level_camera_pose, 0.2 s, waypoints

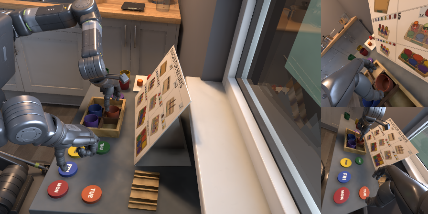R -176 500 467, 0 100 0, 60 0 80, 62, tips 15 8 124, 24 85 126, 6 85 126, -10 40 66, -21 39 59. L -146 564 831, 0 100 0, -26 0 -97, 65, tips 15 -6 125, 24 -86 125, 7 -87 126, -10 -41 60, -22 -40 53. Base. Camera 641, 5 56 82, 100 -8 0
R456625367500600500560500580062t500500500i500500500m500500500r500500500l500500500 L464641458500600500474500403065t500500500i500500500m500500500r500500500l500500500 B500500500

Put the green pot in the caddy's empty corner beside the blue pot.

Rt500499500l500500499 L460638469500600500478500403066i500499500m500499500r500501505l501501505
